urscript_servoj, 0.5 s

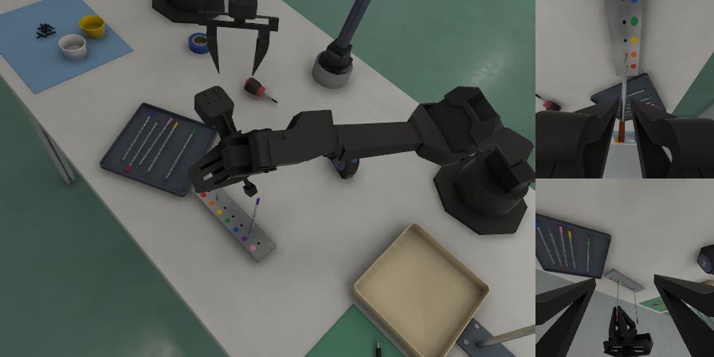R joints 62 3 104 -15 43 28, 312 -77 166, 40 36 -84, -68 73 0, 66. L joints 35 48 37 28 83 -69, 494 45 130, -12 -49 -86, 97 -23 -1, 13. Camera 785 295 713, -48 -25 -84, -63 77 14
servoj([1.0810, 0.0507, 1.8157, -0.2692, 0.7494, 0.4822]) # right
rq_move(0) # right
servoj([0.6172, 0.8453, 0.6466, 0.4908, 1.4571, -1.1972]) # left
rq_move(203) # left

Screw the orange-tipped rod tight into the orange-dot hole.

servoj([0.7408, 0.5705, 1.1177, 0.1221, 0.9526, -0.2168]) # left
